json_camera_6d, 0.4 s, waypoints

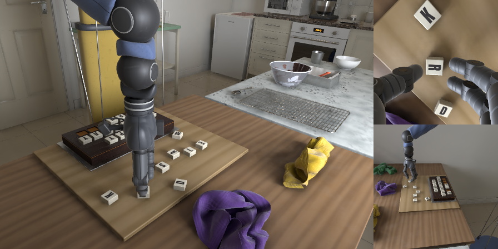R -103 129 653, -3 89 45, -10 -45 89, 36, tips 0 -30 177, 15 28 178, -15 28 178. Base. Camera 475, 4 -89 -46
{"arm": {"position": [-0.103, 0.129, 0.653], "rotation": [-0.994, 0.018, -0.105, -0.102, -0.453, 0.886], "gripper": 0.036, "thumb": [0.000, -0.030, 0.177], "index": [0.015, 0.028, 0.178], "middle": [-0.015, 0.028, 0.178]}, "base": [0.000, 0.000, 0.000]}

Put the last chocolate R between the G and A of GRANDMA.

{"arm": {"position": [-0.103, 0.148, 0.662], "rotation": [-0.993, 0.015, -0.117, -0.111, -0.453, 0.885], "gripper": 0.026, "thumb": [0.000, -0.025, 0.177], "index": [0.015, 0.023, 0.178], "middle": [-0.015, 0.023, 0.178]}, "base": [0.000, 0.000, 0.000]}
